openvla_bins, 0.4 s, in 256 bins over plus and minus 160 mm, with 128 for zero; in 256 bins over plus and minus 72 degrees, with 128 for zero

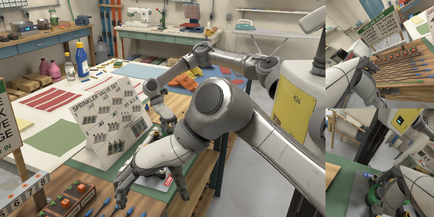R 28 114 1232, 0 89 45, 66 34 -67, 51, tips 13 16 134, 29 81 135, 8 84 136, -11 46 61. L -16 170 518, 0 89 46, 100 -1 3, 104, tips 9 10 133, 25 -112 135, 7 -113 135, -11 -113 131. Base. Camera 1567, 1 -89 -46

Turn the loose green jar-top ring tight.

128 128 128 128 128 128 139 127 121 128 128 133 128 128 134 129 128 128 128 128 128 128 128 128 128 255 128 128 128 128 128 128 128 128 128 128 128 128 128 128 128
